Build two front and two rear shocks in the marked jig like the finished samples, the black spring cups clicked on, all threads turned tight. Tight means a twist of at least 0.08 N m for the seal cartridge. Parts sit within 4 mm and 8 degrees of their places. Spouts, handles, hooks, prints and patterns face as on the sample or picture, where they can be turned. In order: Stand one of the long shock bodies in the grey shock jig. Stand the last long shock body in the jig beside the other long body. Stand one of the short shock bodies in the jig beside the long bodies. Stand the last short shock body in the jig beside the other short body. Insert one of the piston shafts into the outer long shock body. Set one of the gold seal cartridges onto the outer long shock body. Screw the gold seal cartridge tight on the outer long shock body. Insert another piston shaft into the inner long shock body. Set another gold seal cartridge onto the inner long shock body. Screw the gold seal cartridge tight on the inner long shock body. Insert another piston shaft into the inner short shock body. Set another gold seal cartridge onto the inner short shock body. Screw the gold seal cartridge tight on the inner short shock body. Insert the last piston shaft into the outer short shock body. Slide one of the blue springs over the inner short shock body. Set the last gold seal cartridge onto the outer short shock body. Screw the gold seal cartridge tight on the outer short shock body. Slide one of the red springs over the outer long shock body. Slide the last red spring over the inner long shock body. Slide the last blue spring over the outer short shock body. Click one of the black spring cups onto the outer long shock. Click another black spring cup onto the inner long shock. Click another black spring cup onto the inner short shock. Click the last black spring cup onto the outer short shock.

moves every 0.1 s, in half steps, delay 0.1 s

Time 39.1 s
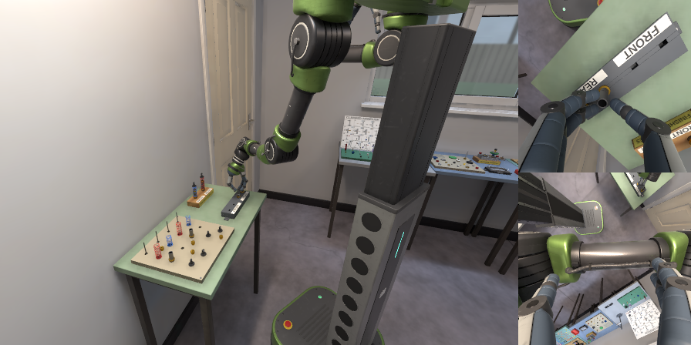C526 R599475527500600500437500578126t500425646i512574647m488574647e568497568 L473657528505600503411506454016t500517645i512484646m488484646e521577459

L478426460
L457452423499502498500
L441480394
L434494384501502498500
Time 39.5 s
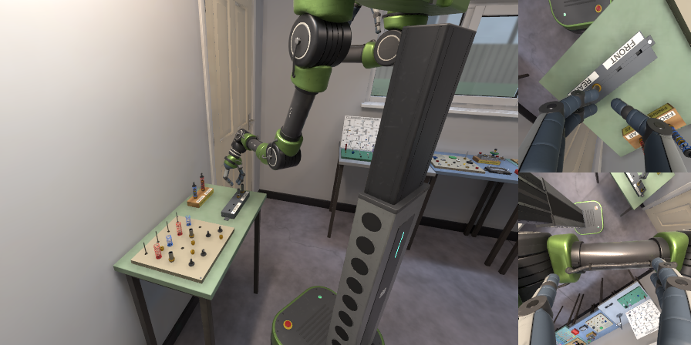C526 R599475528500600500437500578126t500425646i512574647m488574647e568497568 L470646523505600503411506454018t500518645i512483646m488483646e522580452

L431502380
L431506380501502498500
L433510382
L434510384
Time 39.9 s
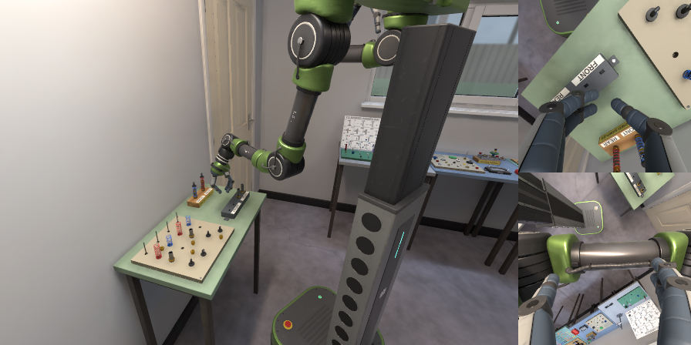C526 R599475527500600500437500578126t500425646i512574647m488574647e568497568 L457646500508600504411509456018t500518645i512483646m488483646e524583440

L434514384500502500500
L433514382500502500500
L434518384
L434520384500502500500
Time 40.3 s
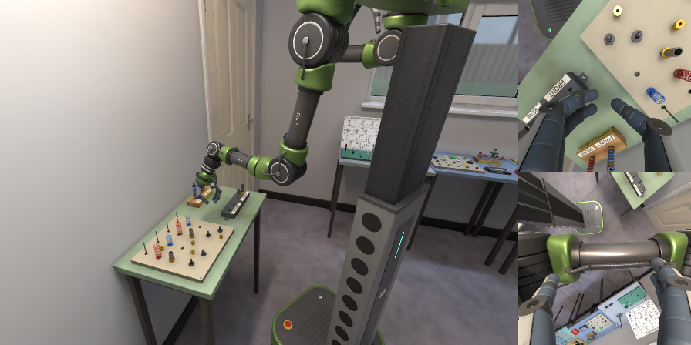C526 R599475527500600500437500578126t500425646i512574647m488574647e568497568 L446648482509600504410510457018t500518645i512483646m488483646e525584433

L437526387
L440530390500502500500
L449532407
L458534425500500500500
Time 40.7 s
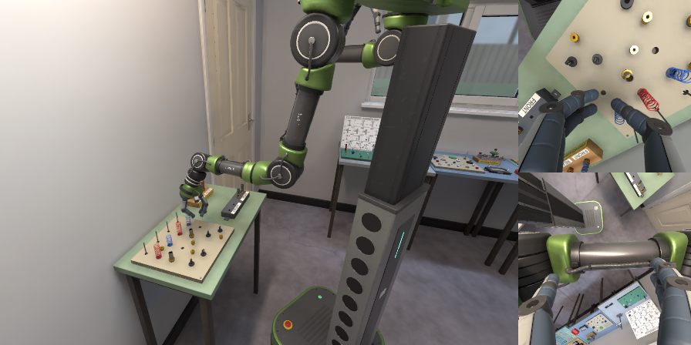C526 R599475527500600500437500578126t500425646i512574647m488574647e568497568 L434653460510599505410511458018t500518645i512483646m488483646e523584430

L472530452
L484524471500500500500
L495514489
L501506496
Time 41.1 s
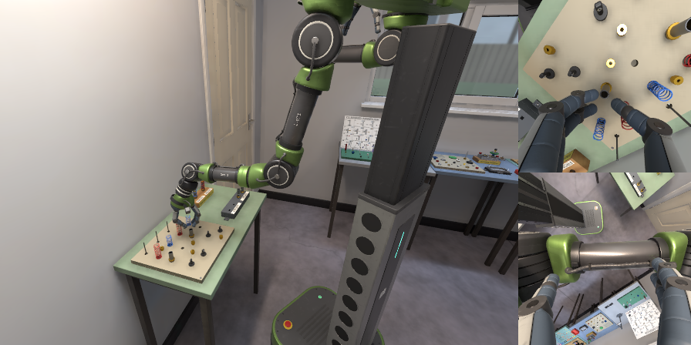C526 R598475527500600500437500578126t500425646i512574647m488574647e568497568 L429658452510599505410511458018t500518645i512483646m488483646e519584429

hold
hold
hold
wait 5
L503510497
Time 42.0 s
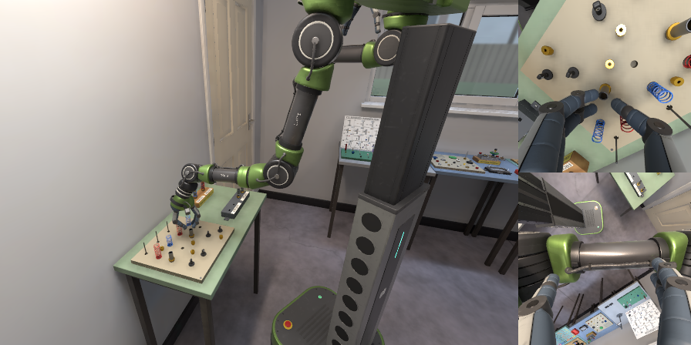C526 R599475527500600500437500578126t500425646i512574647m488574647e568497568 L429659452510599505410511458018t500518645i512483646m488483646e519584429

L505522496
L505532496
L504534499t500497500i500503500m500502500
L502528499t500495500i500504500m500504500
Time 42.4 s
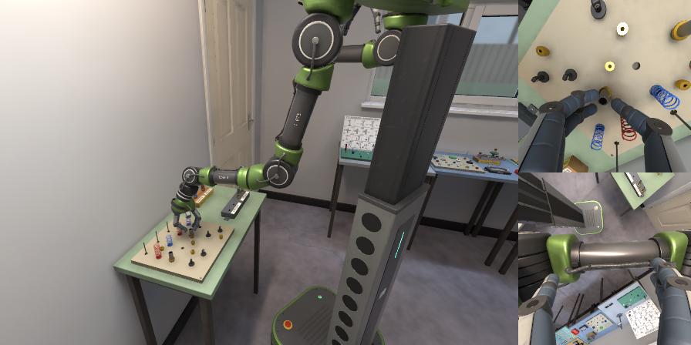C526 R599475527500600500437500578126t500425646i512574647m488574647e568497568 L429663452510599505410511458018t500518645i512483646m488483646e519584429

L502516499i500504500
Lt500495500i500505500m500504500
Lt500495500i500505500m500504500
Lt500499500i500505500m500504500
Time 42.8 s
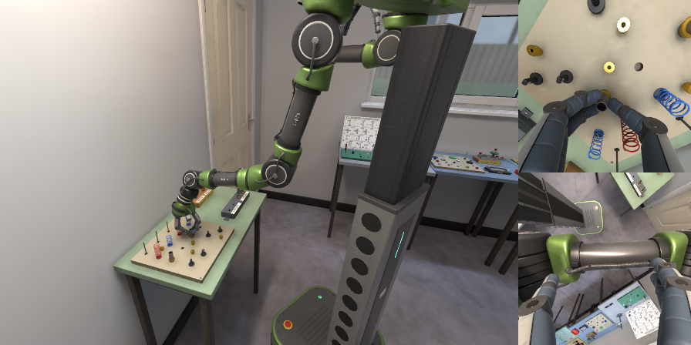C526 R598475527500600500437500578126t500425646i512574647m488574647e568497568 L429666452510599505410511458008t500512646i512488647m488487646e518583430

Lt500498499i500501499m500501500
L502500499t500495497i500503498m500503498
L502498499t500491496i500505497m500505497
L502488499
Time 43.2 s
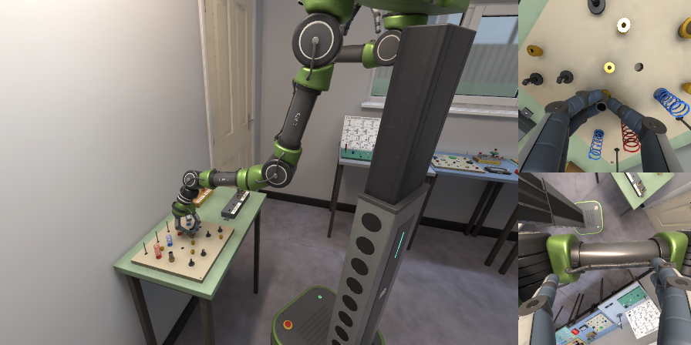C526 R599475527500600500437500578126t500425646i512574647m488574647e568497568 L429666452510599505410511458006t500511645i512489646m488487646e518583430

L502472499i500506498m500506498
L502448499
L503426503
L520426528
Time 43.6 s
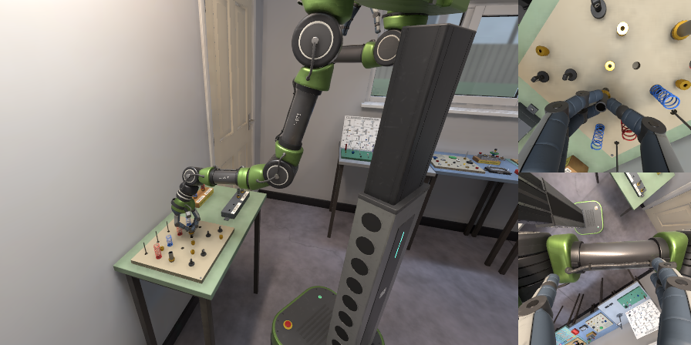C526 R598475527500600500437500578126t500425646i512574647m488574647e568497568 L429661452510599505410511458005t500510645i512489646m488488646e519584429

L542442559
L558464587
L566480600
L569490605499498498500
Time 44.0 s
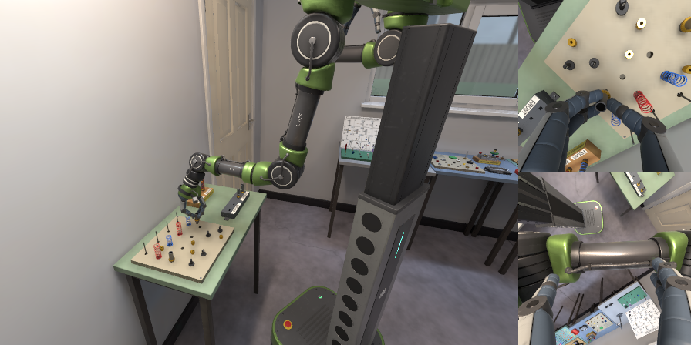C526 R599475527500600500437500578126t500425646i512574647m488574647e568497568 L436651462510599505410511458005t500510645i512489646m488488646e523584429

L570494607
L570498607500498500500
L570500607500498500500
L572504606
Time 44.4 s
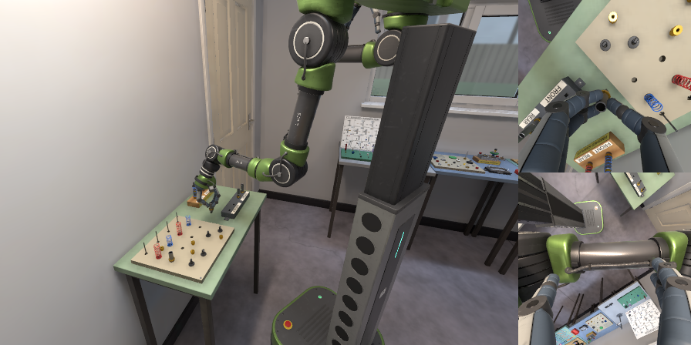C526 R599475527500600500437500578126t500425646i512574647m488574647e568497568 L448651481510599504410510457005t500510645i512489646m488488646e525584432

L571504605
L569508603502498499500
L563508598
L558512586
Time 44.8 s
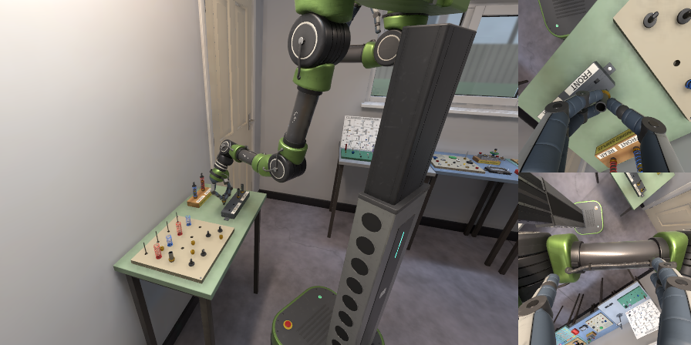C526 R599475527500600500437500578126t500425646i512574647m488574647e568497568 L460652500509599504411510456005t500510645i512489646m488488646e525584438

L547514572
L535516548
L521514529499498498500
L510510512
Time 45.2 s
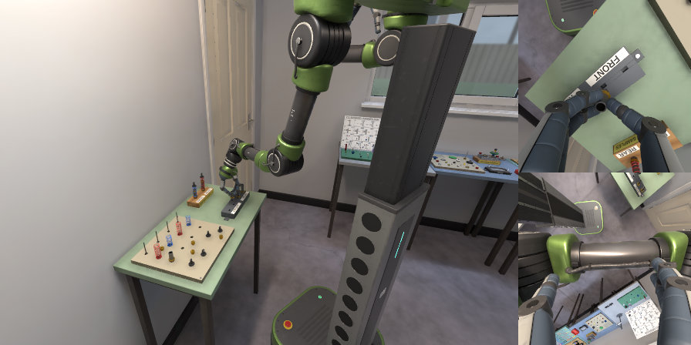C526 R599475527500600500437500578126t500425646i512574647m488574647e568497568 L467654512509599504411510456005t500510645i512489646m488488646e523582445

hold
hold
L501498498
hold
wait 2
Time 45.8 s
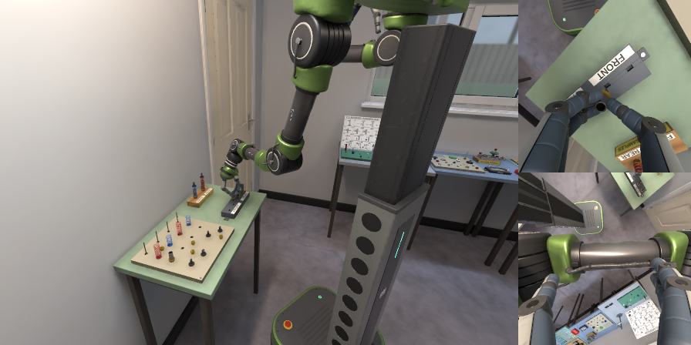C526 R599475527500600500437500578126t500425646i512574647m488574647e568497568 L468656513510599504411511455005t500510645i512489646m488488646e523582446

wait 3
L502504493502500499500
L503508489504500501500
L502512487
L501512489
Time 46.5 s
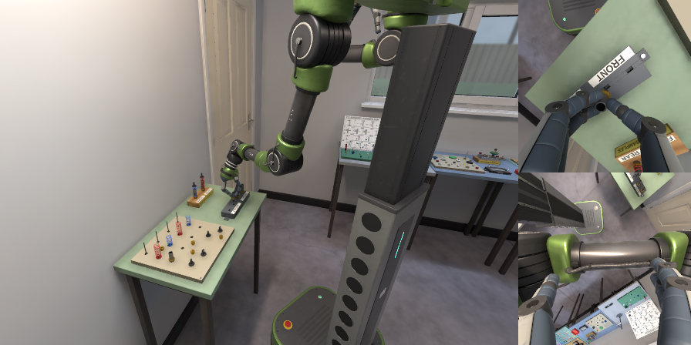C526 R599475527500600500437500578126t500425646i512574647m488574647e568497568 L468657513510599505411511455005t500510645i512489646m488488646e523582446

L500512494502500499500
L501514496
L501514498
L502512499
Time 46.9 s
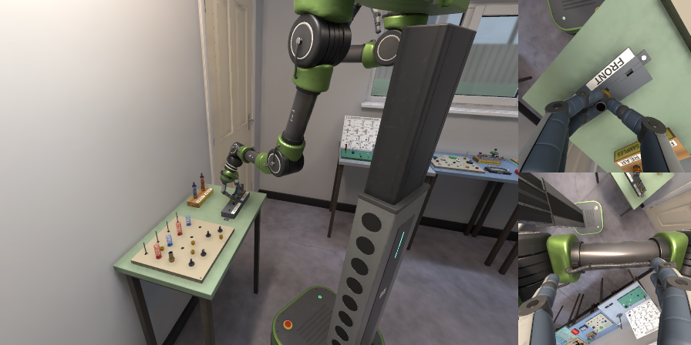C526 R599475527500600500437500578126t500425646i512574647m488574647e568497568 L468659511510599506412512455005t500510645i512489646m488488646e524582444

L501514498
L501514498
L499514498
L500512500
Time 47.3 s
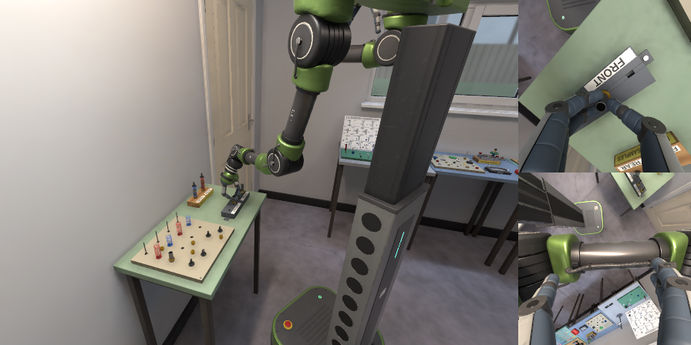C526 R599475527500600500437500578126t500425646i512574647m488574647e568497568 L468662511510599506412512455005t500510645i512489646m488488646e523582445

L500508500
Lt500494498i500506497
L501500498
hold
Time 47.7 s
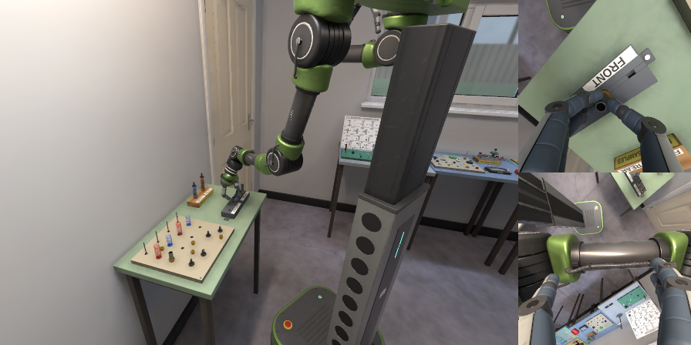C526 R599475527500600500437500578126t500425646i512574647m488574647e568497568 L468664512510599506411512455005t500511645i512489646m488488646e523582446

hold
Lt500497499i500503499m500503499
L501500498t500499500i500500501m500499500
Lt500501500i500498500m500498500
